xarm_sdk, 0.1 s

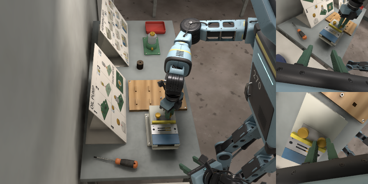R 450 -34 101, 0 2 -100, -71 -70 -1, 23. L 428 281 219, 37 -73 -58, -89 -46 0, 50. Base. Camera 667 791 1193, -5 -66 -75, -100 5 3
right.set_servo_cartesian([449.9, -33.9, 100.9, -179.3, 0.8, -45.2])
right.set_gripper_position(178)
left.set_servo_cartesian([428.4, 280.7, 218.5, 179.6, -54.8, -62.3])
left.set_gripper_position(388)
base.move(0.0, 0.0, 0.0)

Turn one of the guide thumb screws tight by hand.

right.set_servo_cartesian([450.8, -35.8, 100.9, -180.0, 0.7, -73.7])
right.set_gripper_position(0)
left.set_servo_cartesian([428.6, 280.3, 218.9, 179.6, -54.8, -62.3])
base.move(0.0, -0.1, 0.0)
